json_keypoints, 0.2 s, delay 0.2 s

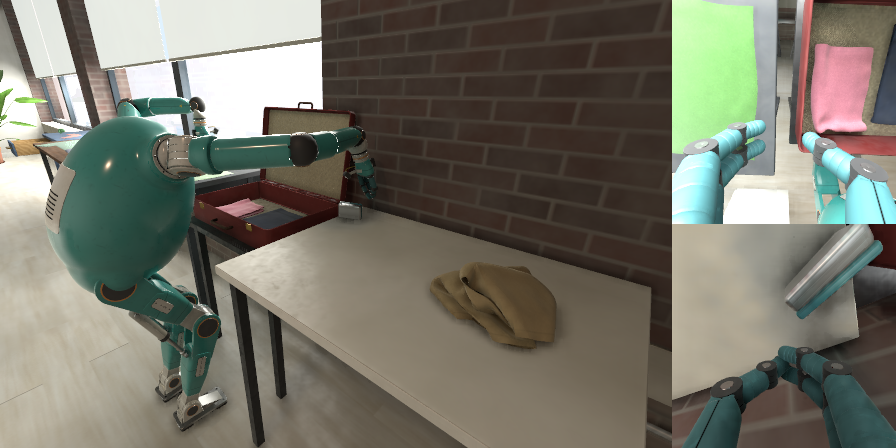R 655 -463 181, 31 -13 -94, 37 93 0, 0, tips 0 -3 144, 12 2 146, -12 3 145. L 394 324 255, 0 0 -100, 0 -100 0, 39, tips 0 28 146, 12 -27 147, -12 -27 147. Base. Camera -308 -1182 552, 67 63 -38, 69 -73 0
{"right": {"points": [618.6, -447.5, 293.9, 651.5, -472.0, 180.7, 659.0, -453.4, 180.7], "thumb": [0.0, -3.2, 143.9], "index": [11.5, 2.2, 145.6], "middle": [-11.5, 2.9, 145.1]}, "left": {"points": [393.5, 323.6, 375.0, 393.8, 294.4, 254.9, 393.9, 353.1, 255.0], "thumb": [0.0, 28.4, 145.5], "index": [11.5, -27.4, 146.7], "middle": [-11.5, -27.4, 146.7]}, "base": [0.0, 0.0, 0.000]}

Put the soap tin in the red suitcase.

{"right": {"points": [617.6, -428.8, 308.9, 617.3, -475.6, 190.5, 666.4, -406.5, 193.5], "thumb": [0.0, -43.8, 145.9], "index": [11.5, 38.5, 147.6], "middle": [-11.5, 41.4, 147.1]}, "left": {"points": [393.6, 323.7, 375.0, 393.9, 294.6, 254.9, 394.0, 353.2, 255.0], "thumb": [0.0, 28.9, 145.4], "index": [11.5, -27.5, 146.7], "middle": [-11.5, -27.9, 146.5]}, "base": [0.0, 0.1, 0.000]}
